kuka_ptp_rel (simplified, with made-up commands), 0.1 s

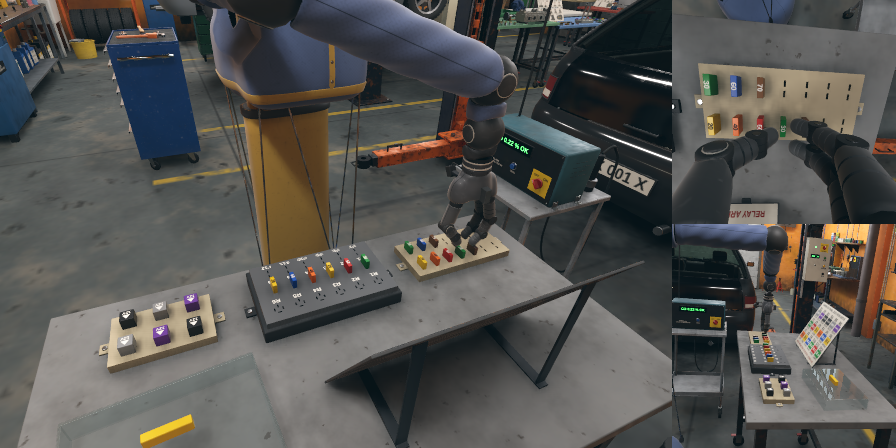R joints 93 4 -112 92 -65 2 89, 704 167 77, 0 5 -100, 3 100 5, 13, tips 0 -19 176, 15 17 178, -15 17 178. Torso joints 828. Base. Camera 1257 -404 620, -75 33 -57, 40 92 0

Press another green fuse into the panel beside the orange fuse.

GRIP(12.8)
